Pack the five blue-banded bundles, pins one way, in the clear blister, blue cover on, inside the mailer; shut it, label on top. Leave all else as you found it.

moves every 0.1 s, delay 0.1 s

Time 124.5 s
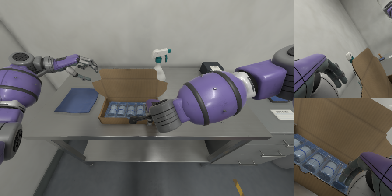C547 R501608319489599505498494600044t515517625i523576626m507577625r490540566e577534299 L434577361560578518430563465044t515483624i524423625m506423625r490460566e404568278 E500547

R500515499
R500512500e497505501
R501509500m500501501
hold
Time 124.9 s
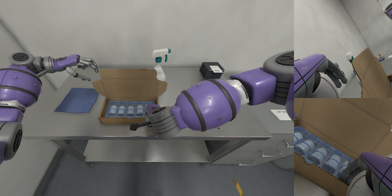C547 R501613319489599505498494600044t515517625i523576626m507577625r490540566e576536299 L434577361560578518430563465044t515483624i524423625m506423625r490460566e404568278 E500547

hold
hold
R500491499
R499482500
R494480505500499500500
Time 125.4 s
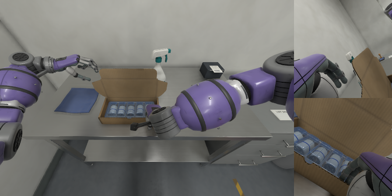C547 R501611319489599505498495600044t515517625i523576626m507577625r490540566e577534299 L434577361560578518430563465044t515483624i524423625m506423625r490460566e404568278 E500547

R488485511499497501500
R478492520498496504500e490492504
R471497527498495505500
R466499532498494506500
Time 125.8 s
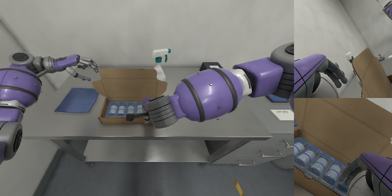C547 R495606325486599503494496600044t515517625i523576626m507577625r490540566e573531301 L434577361560578518430562465044t515482624i524423625m506423625r490460566e404568278 E500547

R467500532498494506500
R470501529498494506500e481503505
R476501523499495505500
R484505516500497503500
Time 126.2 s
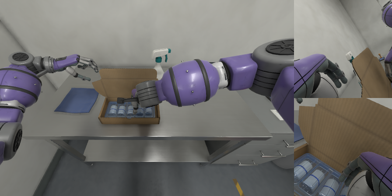C547 R481606337478598498485499599044t515517625i523576626m507577625r490540566e565533303 L434577361560578519430562465044t515483624i524423625m506423625r490460566e404568278 E500547

R493510506
R498511502
R500509500
R500505501
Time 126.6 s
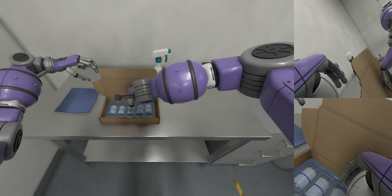C547 R478609340476597497484499599044t515517625i523576626m507576625r490540566e563536303 L434577361560578518430563465044t515483624i524423625m506423625r490460566e404568278 E500547

hold
hold
hold
R501501499m499501500
R501501498
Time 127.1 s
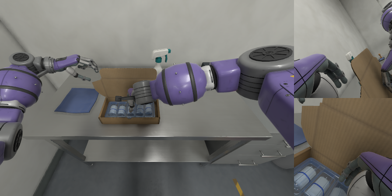C547 R478610340476597498484498599044t515517625i523576626m507576625r490540566e563536303 L434577361560578518430563465044t515483624i524423625m506423625r490460566e404568278 E500547

R501501498
R501501498
R501501498
R501501498
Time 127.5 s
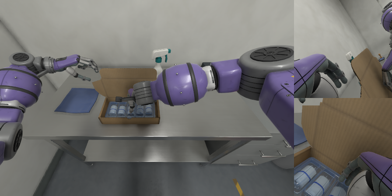C547 R479610339476597498484498599044t515517625i523576626m506577625r490540566e564537303 L434577361560578518430563465044t515483624i524423625m506423625r490460566e404568278 E500547

hold
Rm500499501
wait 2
R499493499m501499500
R498488499 L499500500
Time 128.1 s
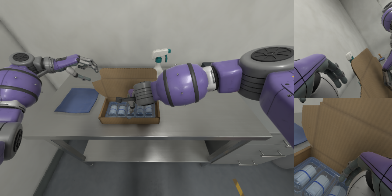C547 R479610339476597498484498599044t515517625i523576626m506576626r490540566e564536303 L434577361560578518430563465044t515483624i524423625m506423625r490460566e404568278 E500547

R498493500 L498500500
R499504500m500501500 L499502500
R500509500e499504500 L506509501
R500509500e499504500 L512516501
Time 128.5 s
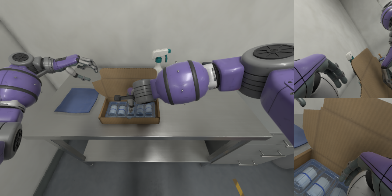C547 R478609339476597498484499599044t515517625i523576626m507576626r490540566e564536303 L433578361560578519430563465044t515483624i524423625m506423625r490460566e405569278 E500547

R500509500e498504500 L514519497
R500509500e499504500 L512518492499499501500
L507512489498496500500
L504507489496494500500
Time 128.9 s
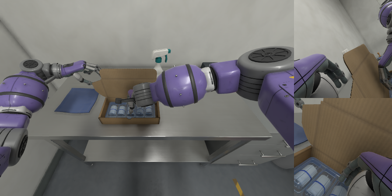C547 R478611339476597498484498599044t515517625i523576626m507576625r490540566e563537303 L439585359560578518430562463044t514482624i524423625m506423625r490460566e405575273 E500547

L502502492495492500500
Rm499501501 L503501495495492500500
L503500496495491500500t502501500
Rm499502501 L502500496494491500500t503500500
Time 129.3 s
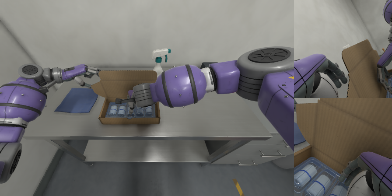C547 R478611339476597498484498599043t515517625i523576626m506575625r490540566e563537303 L440586356557580520435559452045t513483624i524423625m506423625r490460566e402578267 E500547

L503501496494491500500
L503501497495491500500t504499500
Rm500503501 L504500497495491500500
L505500497495491500500t505499501
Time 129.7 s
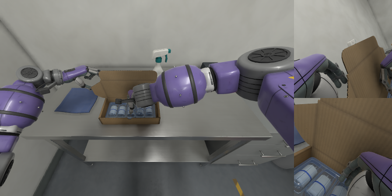C547 R478611339476597499484498599043t515517625i523576626m506575625r490540566e563537303 L440586355554582521442554439045t513484624i524423625m506423625r490460566e400579261 E500547

L507501497494491500500
L507501497495492500500t506498501
L505501498497495499500t506497500
Rm500504502
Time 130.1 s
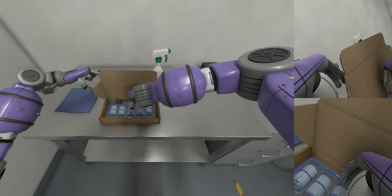C547 R478611339476597499484498599043t515517625i523576626m506576625r490540566e563537303 L442587353551583521449549429046t514484625i524423625m506423625r490460566e398580258 E500547

hold
Lt505497500
L502500500499499500500t505496499
L504500500497497499500
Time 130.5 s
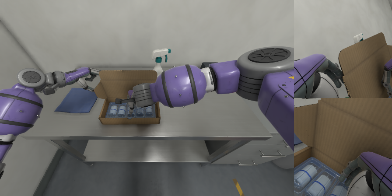C547 R478611339476597499484498599043t515517625i523576626m506575625r490540566e563537303 L443587353552583521450549429046t515484625i524423625m506423625r490460566e398580258 E500547

L507500499495495498500
R500504499m500505502 L509501499495495495500
L510500500495497492500
L511500502495500491500t504497500
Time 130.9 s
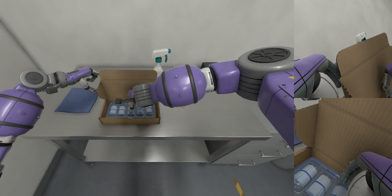C547 R478611339476597499484498599043t515517625i523576626m506576625r490540566e563537303 L445587353554582519457547423044t516483624i524423625m506423625r490460566e398581257 E500547

L511500503495501491500t503497500
Rm500505502 L512501504496503491500
L511501506497505492500
L511501508499506492500
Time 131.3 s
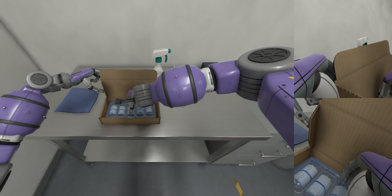C547 R478611339476597499484497599044t515517625i523576626m506576625r490540566e563537303 L450587354564575512460547421044t516482624i524423625m506423625r490460566e402583260 E500547

L510500508500506492500
L508500508502504492500t501497500
L506500508503503493500
L504500507503502494500t500497500
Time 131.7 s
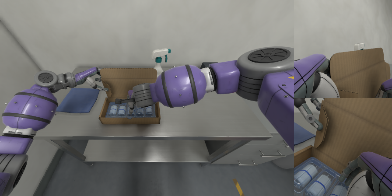C547 R478611339476597499484497599044t515517625i523576626m506577625r490540566e563537303 L453586356573568508460552425044t518482624i524423625m506423625r490460566e407584265 E500547

L503500506503501495500t499498500
L502500506503500496500
L501500505502500497500t498498500
hold
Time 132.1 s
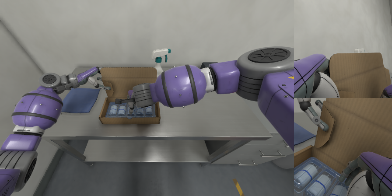C547 R478611339476597499484497599044t515517625i523576626m506577625r490540566e563537303 L455586358578562509462558427044t517483624i524423625m506423625r490460566e410585267 E500547

Lt498498500
L501501501501500500500t498498500
hold
Lt498498500
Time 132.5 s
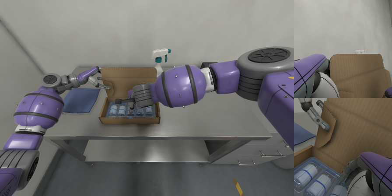C547 R478611339476597499484497599044t515517625i523576626m506577625r490540566e563537303 L455586359578562510463559428044t516482625i524423625m506423625r490460566e411585267 E500547

Rm500503501 Lt498498500
Li500501500
Lt498498500
hold
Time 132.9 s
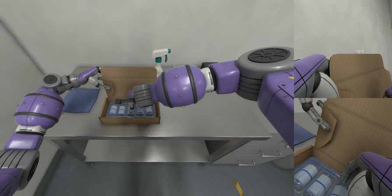C547 R478611339476597499484497599044t515517625i523576626m506577625r490540566e563537303 L455586359578562510463559428043t516482625i524424625m506423625r490460566e411585267 E500547

Lt498499500
hold
Lt498500499
hold
Li500499500
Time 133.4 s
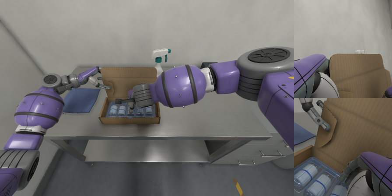C547 R478611339476597499484497599044t515517625i523576626m506577625r490540566e563537303 L455586359578562510463559428043t515482624i524424625m506423625r490460566e410585267 E500547

Rm499502502 L499500498498499503500
L497501495497498506500t498500500
L495500492496497508500
Rm500502501 L493500490496496509500t498499500e481492488
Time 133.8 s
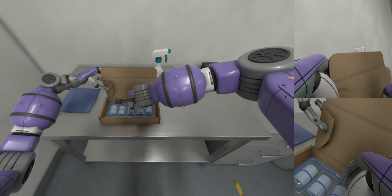C547 R478611339476597499484497599044t515517625i523576626m506577626r490540566e563537303 L454586357573567509461553425045t515483624i524423625m506423625r490460566e407584264 E500547

L491500490498495510500
L489500492501495510500
L488500494503495510500
L486499496505496510500i500501500
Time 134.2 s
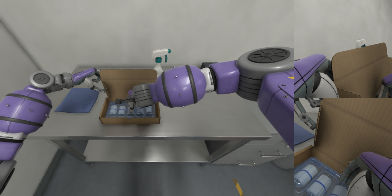C547 R478611339476597499484497599044t515517625i523576626m506577625r490540566e563537303 L449587353561578514459547422044t513483624i524423625m506423625r490460566e400581259 E500547

L485498498506500509500t501500500
L481498501506503508500t502500500
L475496503505503506500
L471495503503503504500
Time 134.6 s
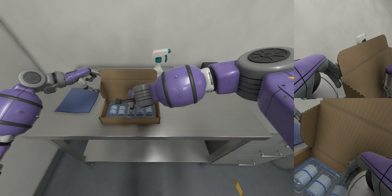C547 R478611339476597499484497599044t515517625i523576626m506577625r490540566e563537303 L440586353553583520453548426043t515482624i524424625m506423625r490460566e396579257 E500547

L472495503
L477495503
L488498502
L495500501
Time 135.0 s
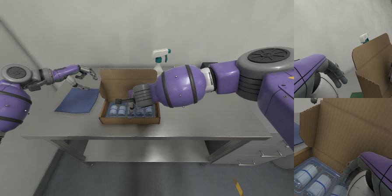C547 R478611339476597499484497599044t515517625i523576626m506577625r490540566e563537303 L431584354551583520450548428043t515482624i524424625m506423625r490460566e395576258 E500547

Rm500501501
L500500500
R500502499 L501499499
R501492499499499500500 L504493491500499501500
R502480498499498500500 L507486481499498501500
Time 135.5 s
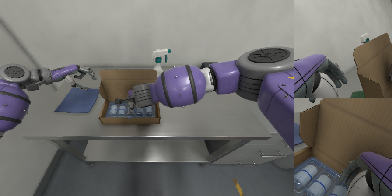C547 R478611339476597498484498599044t515517625i523576626m506577626r490540566e564537303 L431584354551583520451548427043t515482624i524424625m506423625r490460566e394576257 E500547

R504467493498495500500 L514478470496496502500
R506460486498491500500m500499499e515469496 L522476465494495503500
R507456480498487500500e518464493 L532478467492492505500
R508456476498485499500e520463490 L541484473490490506500
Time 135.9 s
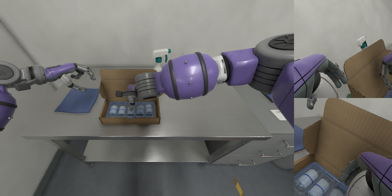C547 R480596335477597495475499597044t515517625i523576626m506577626r490540566e570525301 L438575341546587518454541422043t515482624i524424625m506423625r490460566e386570248 E500547

R509455475498485499500 L547490481488488506500
R510455476497485499500 L549497488487488506500
R515455481499484500500 L549500492487487506500
R522456488501484502500e531479478 L548505494488487506500
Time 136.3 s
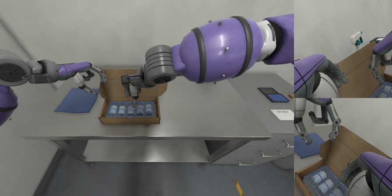C547 R484577324480597487454502589044t515517625i523576626m506577625r490540566e580512295 L457572333535593510465523409043t515482624i524424625m506423625r490460566e389568259 E500547

R531462500504485504500e540490474 L544517498489488506500
R538469511507487507500e544501471 L539531503490490506500
R543478521509490508500 L527545508493493504500
R544482526510492509500 L516549511496496502500
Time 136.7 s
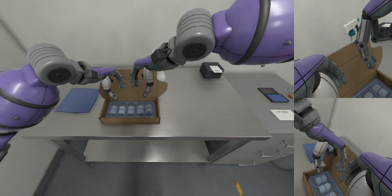C547 R497563325475597491438492578044t515517625i523576626m506577625r490540566e597511284 L474581333526597500479506402043t515482624i524424625m506423625r490460566e403574271 E500547

R544485527510492509500 L508551512498498501500
R543485527510492509500 L506546511499498501500
R544486528510492509500 L505537508
R543489528510492509500 L503527506499499500500
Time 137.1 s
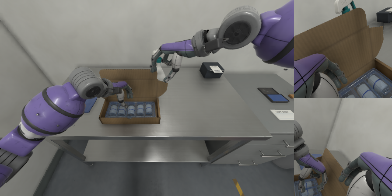C547 R515556337463593501432472568044t515517625i523576626m506577625r490540566e609522274 L478601338524597498483502402043t515482624i524424625m506423625r490460566e407582268 E500547

R536498529511491510500 L501517504
R527510530513491510500 L500513501
R512526528512492508500 L500510500
R498538525511492507500e487535514 L500509500
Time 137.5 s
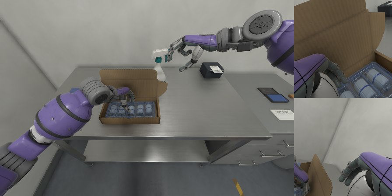C547 R529556350450586511430452553044t515517625i523576626m506577625r490540566e610535273 L478608339524597497483501401043t515482624i524424625m506423625r490460566e408584267 E500547

R489542521510493506500e484534515 L500509500
R487540517509495505500e483535512 L499508500
R489532513507497503500e483534509 L500507499
R492524509505498502500e486526506
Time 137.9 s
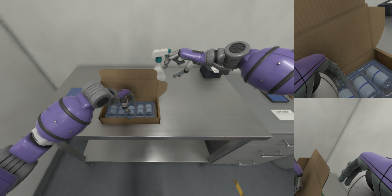C547 R525573358442579517430440539044t515517625i523576626m506577625r490540566e603549278 L478611339525597498483502401043t515482624i524424625m507424625r490460566e408584266 E500547

R490521506e488517506
R486521503501499500500e490513505
R485520497e494510502
R488518491500501500500 Lm500498501
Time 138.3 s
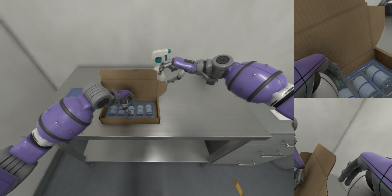C547 R520582361440578518430438536044t515517625i523576626m506577625r490540566e599556280 L478611339525597498483503401043t515482624i524424625m507425625r490460566e409584266 E500547

R493512489498504500500
R496507489496506500500 Lm499498502
R497502492495508500500
R497501494495509500500 Lm499497502
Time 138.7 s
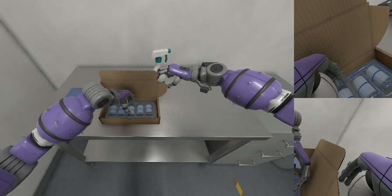C547 R517586356442579519433440543044t513518624i523576626m506577625r490540566e602555277 L478611339525597498483503401043t515482624i524424625m506425625r490460566e408584266 E500547

R497500496495509500500t503500500
R497500496494509500500 Lm500497501
R497501496494509500500
R496501497494509500500t504501500 Lm500496501
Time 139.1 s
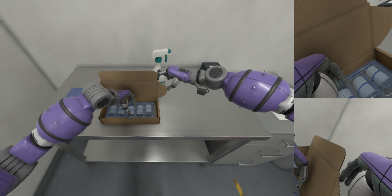C547 R517586355444581521439444555045t513517624i523576626m506577625r490540566e605549277 L478611339525597499483503401043t515482624i524424625m506425625r490460566e408584266 E500547

R494501497494509500500t505501500
R493500496494509500500
R492500496494508500500t506502500 Lm500496501
R493500497495508499500 L499503500m500495501
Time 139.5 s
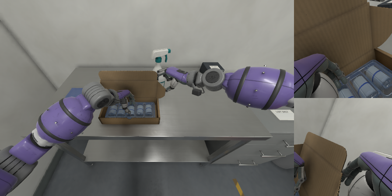C547 R515587353447582521447449567046t513516624i523576626m506577625r490540566e604535280 L478611339525597499483503401043t515482624i524424625m506425625r490460566e408584266 E500547

R497501499497506499500 Lm500495502
Rt505503500
hold
Lm500495502
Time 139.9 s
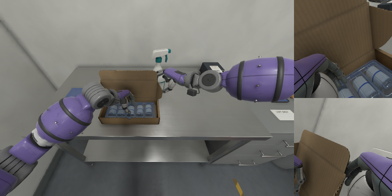C547 R514587353449583521451451572044t516517624i523576626m506577625r490540566e602527283 L478611339525597498483503401043t515482624i524424625m506424625r490460566e408584266 E500547

R498499500499500500500
R495500499497502502500 Lm501495502
R492500499495505503500
R491501500495505505500 Lm501494502
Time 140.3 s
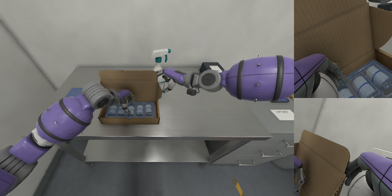C547 R513587352448583520453453574044t516517624i523576626m506577625r490540566e600525284 L478611339524597498483503401043t515482624i524424625m506424625r490460566e408584266 E500547

R490500501495503508500t503502500 Lm500494502
R489501502495500509500
R488501503496498509500
R488501505496496509500
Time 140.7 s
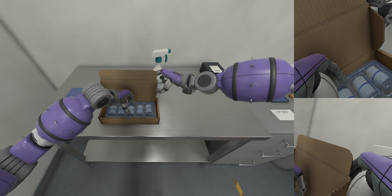C547 R508587352440578515460454579044t516517624i523576626m506577625r490540566e600533284 L478611339524597498484503401044t515482624i524424625m507423626r490460566e408584266 E500547

R489501506497494508500
R491501508499494508500 Lm500496501
R492500508501495508500t501503500i501500500
R494499508503497508500
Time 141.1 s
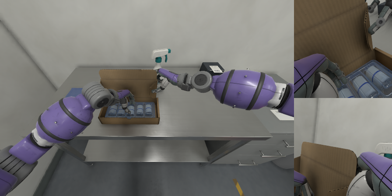C547 R504587354431572507458452577045t517517624i523576626m506577625r490540566e599554281 L478611339525597498483503401044t515482624i524424625m507423626r490460566e408584266 E500547

R495499508504499507500t499503500
R497499507504500506500
R498500506504500505500t499503500 Lm499497501
R498500505503500504500t499503500
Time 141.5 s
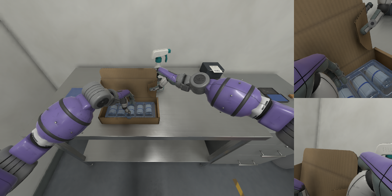C547 R502586357424565509461444574045t517517625i524576626m506577625r490540566e595565279 L478611339525597498483503401044t515482624i524424625m507422625r490460566e408584266 E500547

R499500505502500504500i499500499 Lm499498501
hold
Rt499503500 Lm500499501
Rt498503499i500501500
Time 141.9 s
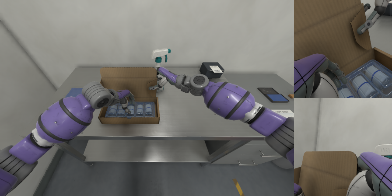C547 R502586358422561510463441572044t516517625i523576625m506577625r490540566e593569278 L478611339525597498483503401044t515482624i524424625m506422625r490460566e408584266 E500547

hold
Lm500500501
Ri501500501
hold
Lm500500501
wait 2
Lm500501501
